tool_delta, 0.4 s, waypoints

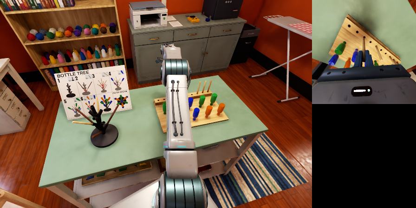R 94 615 789, 13 99 -10, 55 1 83, 9. Base. Head -28 46. Camera 789, 0 71 70, 100 1 0

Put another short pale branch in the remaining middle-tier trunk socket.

R510353434520523526491 B500500500
